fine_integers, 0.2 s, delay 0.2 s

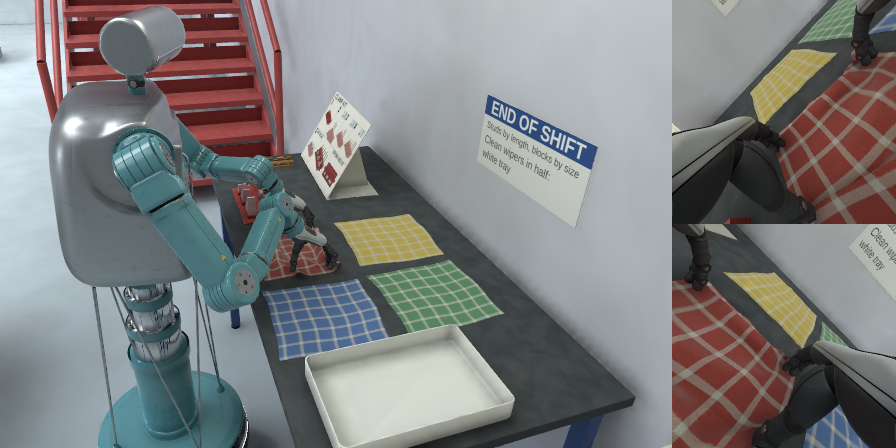R 436 -95 18, -5 0 -100, 100 -2 -5, 87, tips 15 -4 124, 21 97 125, 4 99 125. L 437 115 18, -5 1 -100, -100 2 5, 86, tips 15 3 124, 21 -98 125, 4 -98 126. Base. Camera 105 -1269 834, 28 83 -49, 95 -31 2
43630,-9536,1763,-22167,-21757,612,8674,1492,-378,12445,2098,9672,12491,404,9918,12490,43677,11535,1809,21717,-22261,-678,8636,1525,342,12423,2117,-9754,12529,435,-9836,12567,0,0,0

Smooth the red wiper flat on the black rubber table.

43885,-9469,1775,-22096,-21708,667,8889,1521,-419,12450,2143,9739,12536,405,10245,12596,43884,11558,1812,21666,-22187,-785,8846,1501,410,12412,2116,-9656,12524,326,-10262,12471,-3,14,0
